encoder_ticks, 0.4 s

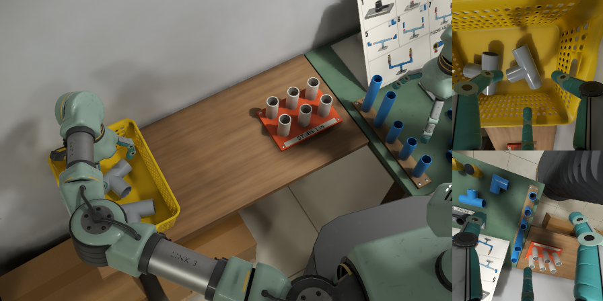R joints 101 46 -82 121 -118 124 124, 402 -198 240, 0 0 -100, 0 100 0, 142, tips 0 -82 147, 71 41 147, -71 41 147. L joints 97 59 -106 65 128 -98 -106, 535 520 106, 0 -1 -100, 77 63 0, 90, tips 0 53 146, 47 -26 147, -45 -27 147. Torso joints 341. Base. Camera -80 363 1223, 45 -10 -89, -27 -96 -3
3201,2571,1119,3429,707,3459,3461,142,0,-82,147,71,41,147,-71,41,147,3146,2718,838,2786,3503,934,843,90,0,53,146,47,-26,147,-45,-27,147,341,0,0,2048

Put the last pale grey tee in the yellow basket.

3201,2570,1119,3428,708,3459,3461,142,0,-82,147,71,41,147,-71,41,147,3272,2704,819,2762,3601,775,906,90,0,53,146,47,-26,146,-45,-26,147,341,0,0,2048
